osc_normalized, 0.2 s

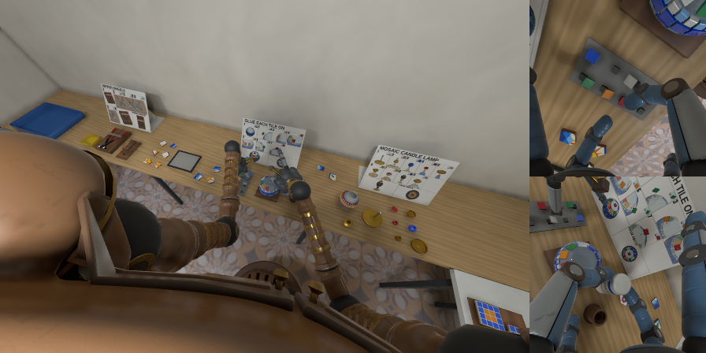R 629 95 243, 64 37 -67, 49 -87 0, 26, tips 0 -22 178, 127 0 173, 0 23 179, -116 0 177. L 639 363 85, 6 1 -100, -23 -97 -2, 30, tips 0 25 163, 146 0 158, 0 -25 163, -143 0 160. Base. Head 18 57. Camera 102 22 1040, 51 17 -84, 31 -95 0

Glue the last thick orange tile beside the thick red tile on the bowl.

[0.043, 0.259, -0.033, 0.000, 0.000, 0.000, 0.88, 0.000, 0.000, 0.000, 0.000, 0.000, 0.000, 0.000, 0.000, 0.000, 0.000, 0.000, 0.000, 0.039, 0.095, -0.062, -0.059, 0.060, 0.158, 0.70, 0.000, 0.000, 0.000, 0.000, 0.000, 0.000, 0.000, 0.000, 0.000, 0.000, 0.000, 0.000, 0.000, 0.000, 0.000, 0.000, 0.000]
